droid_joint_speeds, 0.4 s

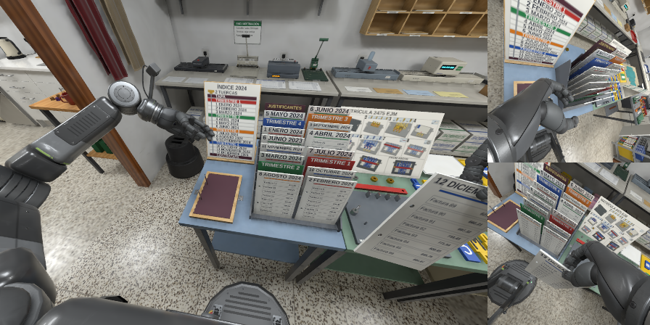R joints -7 96 52 121 -63 100 -135, 261 -322 400, -29 21 -93, 96 7 -28, 0, tips 15 41 125, 23 55 125, 7 54 126, -10 43 56, -22 42 51. L joints 69 60 -55 93 122 -70 59, 455 181 310, -41 -87 -29, -80 19 58, 33, tips 15 -23 124, 24 -70 125, 6 -71 125, -10 -40 66, -21 -39 60. Torso joints 376. Base. Head 8 45. Camera 72 11 600, 70 10 -71, 14 -99 0

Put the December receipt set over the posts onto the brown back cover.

[0.55, -0.33, -0.70, 0.17, -0.23, 0.02, -0.15, 1.00, 0.000, 0.000, 0.000, 0.000, 0.000, 0.000, 0.000, 0.000, 0.000, 0.000, 0.000, 0.000, 0.000, 0.000, 0.000, -0.03, -0.01, 0.03, 0.00, -0.01, 0.00, 0.00, 0.66, 0.000, 0.000, 0.000, 0.000, 0.000, 0.000, 0.000, 0.000, 0.000, 0.000, 0.000, 0.000, 0.000, 0.000, 0.000, 0.005, 0.000, 0.000, 0.000, 0.00, 0.00]
